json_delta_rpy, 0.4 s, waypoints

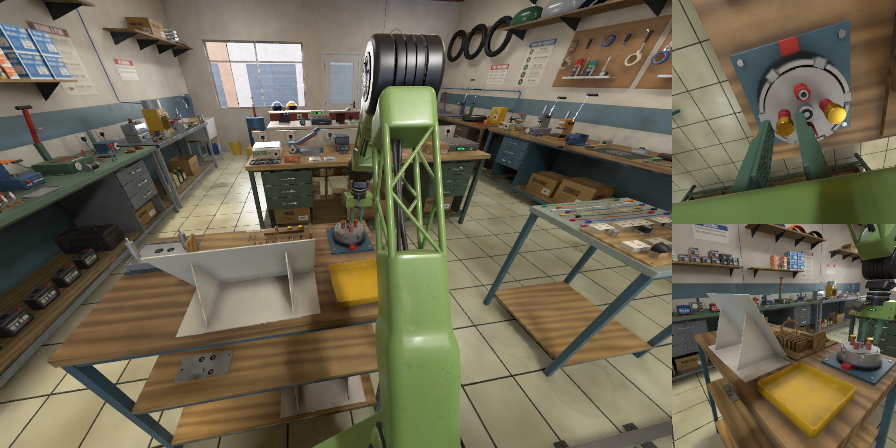R 776 -237 96, 1 2 -100, 21 98 2, 28. Base. Head -22 32. Camera 23 161 623, 78 -31 -54, -37 -93 0

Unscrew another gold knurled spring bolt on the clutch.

{"arm": {"position": {"x": -0.1, "y": 0.2, "z": 0.1}, "grip": 0.00}, "base": {"forward": 0.0, "left": -0.1, "turn_left": 0.0}}
